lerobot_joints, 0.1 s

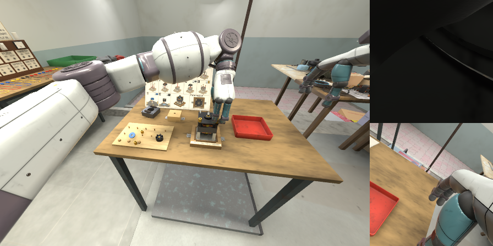R joints -13 105 64 108 83 -71 37, 727 -450 219, -1 0 -100, 100 -5 -1, 90, tips 22 3 153, 34 113 155, 9 113 154. L joints 129 13 -81 79 127 -108 -100, 665 -90 140, 0 -2 -100, 100 8 0, 0, tips 22 -49 153, 34 -68 155, 8 -69 154. Torso joints 277. Base. Head 4 38. Camera 265 6 419, 79 6 -61, 7 -100 0
{"right_j1.pos": -12.6, "right_j2.pos": 105.1, "right_j3.pos": 64.3, "right_j4.pos": 108.2, "right_j5.pos": 82.6, "right_j6.pos": -70.6, "right_j7.pos": 37.0, "right_grip.pos": 75, "right_thumb_x.pos": 21.6, "right_thumb_y.pos": 2.9, "right_thumb_z.pos": 153.3, "right_index_x.pos": 33.9, "right_index_y.pos": 113.2, "right_index_z.pos": 154.7, "right_middle_x.pos": 9.4, "right_middle_y.pos": 112.9, "right_middle_z.pos": 154.3, "left_j1.pos": 128.7, "left_j2.pos": 13.2, "left_j3.pos": -81.2, "left_j4.pos": 79.2, "left_j5.pos": 127.5, "left_j6.pos": -108.4, "left_j7.pos": -100.2, "left_grip.pos": 0, "left_thumb_x.pos": 22.0, "left_thumb_y.pos": -49.1, "left_thumb_z.pos": 153.0, "left_index_x.pos": 33.9, "left_index_y.pos": -68.1, "left_index_z.pos": 154.7, "left_middle_x.pos": 8.3, "left_middle_y.pos": -68.8, "left_middle_z.pos": 154.0, "t1.pos": 277.2, "forward.pos": 0.0, "left.pos": 0.0, "turn_left.pos": 0.0, "pan.pos": 4.3, "tilt.pos": 37.9}

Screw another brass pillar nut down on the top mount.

{"right_j1.pos": -12.5, "right_j2.pos": 105.1, "right_j3.pos": 64.4, "right_j4.pos": 108.2, "right_j5.pos": 82.7, "right_j6.pos": -70.7, "right_j7.pos": 37.0, "right_grip.pos": 76, "right_thumb_x.pos": 21.6, "right_thumb_y.pos": 2.5, "right_thumb_z.pos": 153.2, "right_index_x.pos": 33.8, "right_index_y.pos": 113.5, "right_index_z.pos": 154.7, "right_middle_x.pos": 9.4, "right_middle_y.pos": 113.1, "right_middle_z.pos": 154.3, "left_j1.pos": 129.5, "left_j2.pos": 12.1, "left_j3.pos": -82.2, "left_j4.pos": 78.2, "left_j5.pos": 127.7, "left_j6.pos": -110.0, "left_j7.pos": -101.6, "left_grip.pos": 6, "left_thumb_x.pos": 21.0, "left_thumb_y.pos": -42.1, "left_thumb_z.pos": 153.0, "left_index_x.pos": 33.9, "left_index_y.pos": -74.1, "left_index_z.pos": 154.7, "left_middle_x.pos": 9.3, "left_middle_y.pos": -74.8, "left_middle_z.pos": 154.0, "t1.pos": 276.0, "forward.pos": -0.1, "left.pos": -0.1, "turn_left.pos": 0.0, "pan.pos": 4.2, "tilt.pos": 37.9}
